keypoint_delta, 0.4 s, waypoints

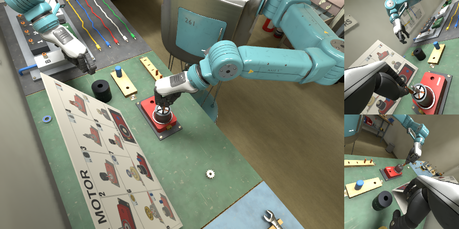R -243 479 464, 0 100 0, 83 0 -56, 31, tips 16 15 108, 16 79 109, 6 43 74. L 13 490 354, -12 99 1, 99 12 12, 0, tips 15 -39 124, 17 -52 126, 6 -44 63. Base. Camera 621, 6 84 54, 100 -8 0

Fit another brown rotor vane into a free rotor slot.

R500500500496500503503501498t500500500i500500500m500500500 L499502502504500499495499498t501491497i501509496m500500500 B500500500
